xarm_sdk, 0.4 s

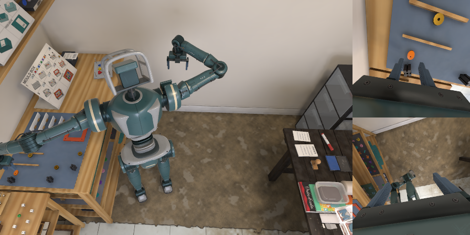R 331 -357 287, 1 1 -100, -39 -92 -1, 110. L 66 785 81, -1 1 -100, -35 -94 0, 40. Base. Camera -818 62 1402, 55 -20 -81, -34 -94 0
right.set_servo_cartesian([331.2, -356.8, 286.9, -179.5, -0.4, -22.9])
right.set_gripper_position(850)
left.set_servo_cartesian([65.6, 785.5, 80.6, -179.8, 0.8, -20.6])
left.set_gripper_position(310)
base.move(0.0, 0.0, 0.0)

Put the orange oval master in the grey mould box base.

right.set_servo_cartesian([331.2, -356.9, 286.8, -179.5, -0.4, -22.9])
left.set_servo_cartesian([66.2, 785.2, 69.8, -179.8, 0.8, -23.6])
base.move(0.2, -0.1, 0.0)
